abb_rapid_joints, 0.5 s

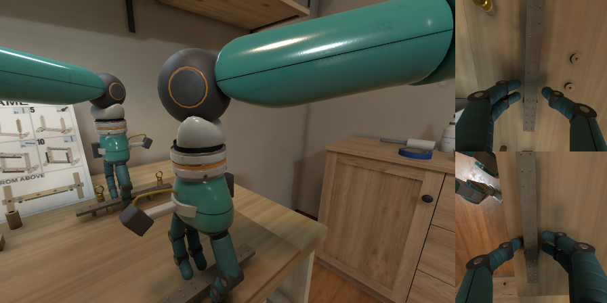R joints 93 27 -84 95 82 -79 46, 409 30 37, 1 -1 -100, 75 66 0, 34, tips 0 -26 146, 12 25 146, -12 25 147. L joints 84 40 -67 48 83 -83 65, 624 246 40, 0 0 -100, -76 -66 1, 33, tips 0 26 145, 12 -24 146, -12 -24 146. Torso joints 467. Base. Head 0 15. Camera 201 0 264, 96 0 -27, 0 -100 0
T_ROB_R: MoveAbsJ [92.8,27.4,-83.7,94.5,81.9,-78.8,46.0], vmax, fine, tool0;
T_ROB_R: g_MoveTo 33.7;
T_ROB_R: Set_thumb [0.0,-25.7,145.5];
T_ROB_R: Set_index [11.5,25.1,146.4];
T_ROB_R: Set_middle [-11.5,25.0,146.8];
T_ROB_L: MoveAbsJ [83.5,40.2,-67.5,47.9,83.1,-82.6,65.1], vmax, fine, tool0;
T_ROB_L: g_MoveTo 33.0;
T_ROB_L: Set_thumb [0.0,25.7,145.2];
T_ROB_L: Set_index [11.5,-24.3,146.2];
T_ROB_L: Set_middle [-11.5,-24.4,146.4];
Set_torso [466.8];
Set_base [0.0,0.0,0.0];
Set_head [0.0,15.4];

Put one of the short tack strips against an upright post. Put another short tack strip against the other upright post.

T_ROB_R: g_MoveTo 22.7;
T_ROB_R: Set_thumb [0.0,-19.7,145.6];
T_ROB_R: Set_index [11.5,20.1,146.4];
T_ROB_R: Set_middle [-11.5,20.1,146.8];
T_ROB_L: MoveAbsJ [83.4,40.2,-67.4,47.8,83.1,-82.5,65.0], vmax, fine, tool0;
T_ROB_L: g_MoveTo 23.8;
T_ROB_L: Set_thumb [0.0,21.7,145.2];
T_ROB_L: Set_index [11.5,-20.3,146.2];
T_ROB_L: Set_middle [-11.5,-19.4,146.4];
Set_base [-0.1,0.1,0.0];
Set_head [-0.1,15.4];
